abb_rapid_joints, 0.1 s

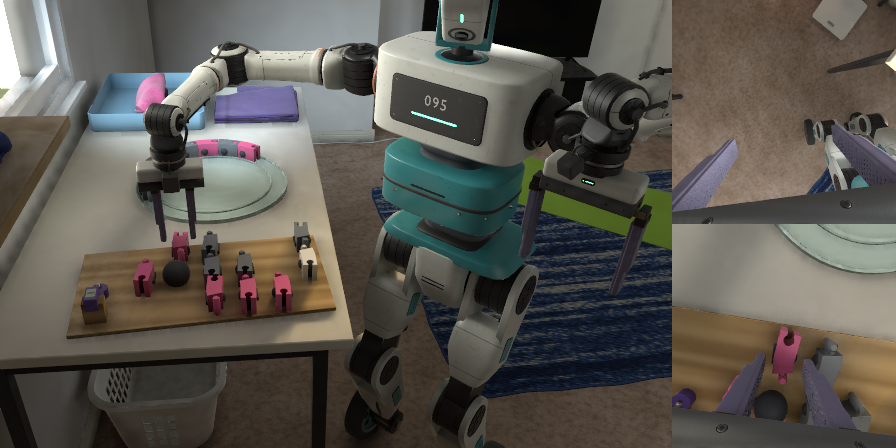R joints 79 68 -84 94 -94 86 154, 459 -411 73, 0 0 -100, -78 62 0, 50. L joints 2 119 15 122 124 -89 35, 319 353 276, 0 0 -100, 0 -100 0, 128. Torso joints 371. Base. Camera 1151 555 821, -67 -52 -53, -63 78 3
T_ROB_R: MoveAbsJ [79.0,68.4,-83.6,93.9,-94.0,86.4,154.0], vmax, fine, tool0;
T_ROB_R: g_MoveTo 49.8;
T_ROB_L: MoveAbsJ [2.4,118.7,15.5,121.7,123.6,-88.9,34.8], vmax, fine, tool0;
T_ROB_L: g_MoveTo 128.0;
Set_torso [370.6];
Set_base [0.0,0.0,0.0];

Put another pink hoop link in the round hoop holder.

T_ROB_R: MoveAbsJ [76.5,68.1,-84.4,93.1,-95.1,83.3,153.6], vmax, fine, tool0;
